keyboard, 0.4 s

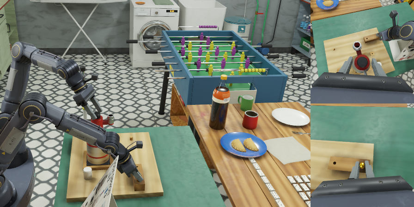R -24 961 1195, 51 84 16, 31 0 -95, 16. L -221 760 1368, 52 84 -13, -24 0 -97, 58. Base. Camera 1041, 2 46 89, 100 -5 0

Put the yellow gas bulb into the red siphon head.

R> r18 x7 L> a11 r26 w12 q3
